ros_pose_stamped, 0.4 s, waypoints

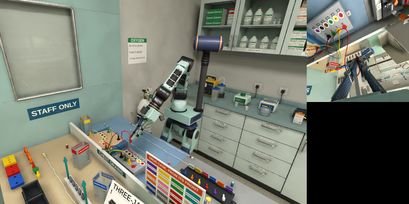R 703 179 1124, 64 -14 -75, 23 97 2, 10. Base. Camera 1200 776 1621, -68 -64 -36, -69 72 3
pose: {position: {x: 0.7028, y: 0.1791, z: 1.1243}, orientation: {x: 0.114, y: 0.930, z: -0.032, w: 0.349}}
gripper: {position: 0.0096}
base: {forward: 0.0000, left: 0.0000, turn_left: 0.000}

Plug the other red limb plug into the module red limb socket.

pose: {position: {x: 0.6569, y: 0.1574, z: 0.9748}, orientation: {x: 0.100, y: 0.927, z: -0.039, w: 0.360}}
gripper: {position: 0.0000}
base: {forward: -0.0002, left: 0.0001, turn_left: 0.000}
